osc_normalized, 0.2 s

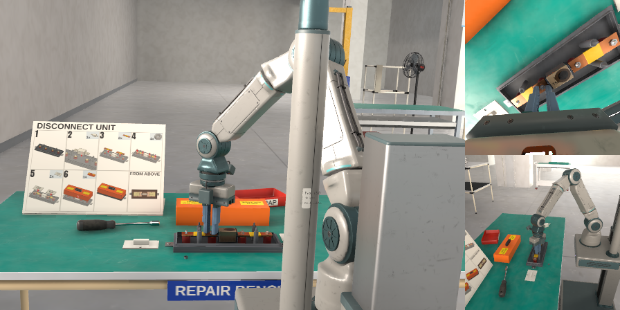R 432 254 898, 0 0 -100, -52 -86 0, 13. Base. Camera -860 358 1339, 98 -12 -18, -11 -99 4

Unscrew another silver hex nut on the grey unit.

[0.003, 0.023, 0.000, -0.004, 0.004, -0.432, 0.56, 0.000, 0.000, 0.000]
